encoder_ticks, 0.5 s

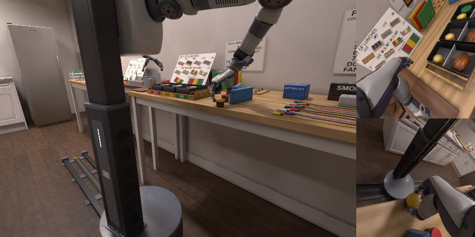R joints 54 88 -91 119 110 -67 -112, 245 -345 897, 0 0 -100, -63 78 0, 25, tips 15 18 125, 15 74 126, 6 43 74, -10 40 66, -21 39 59. L joints 61 77 -71 113 83 -47 -5, 497 301 1011, 0 0 -100, -77 64 0, 96, tips 15 24 116, 21 -118 117, 4 -118 118, -12 -119 114, -28 -115 95. Torso joints 783. Base. Camera -541 -670 1069, 77 56 -30, 58 -82 -4
2659,3049,1014,3400,3294,1289,778,25,15,18,125,15,74,126,6,43,74,-10,40,66,-21,39,59,2741,2919,1242,3338,2997,1511,1989,96,15,24,116,21,-118,117,4,-118,118,-12,-119,114,-28,-115,95,783,0,0,2048

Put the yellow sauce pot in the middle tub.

2659,3049,1015,3401,3294,1289,778,8,16,33,121,17,59,122,6,43,71,-10,40,63,-20,39,56,2741,2919,1242,3338,2998,1511,1988,96,15,25,115,21,-117,117,4,-119,118,-12,-118,114,-28,-116,93,783,0,0,2048
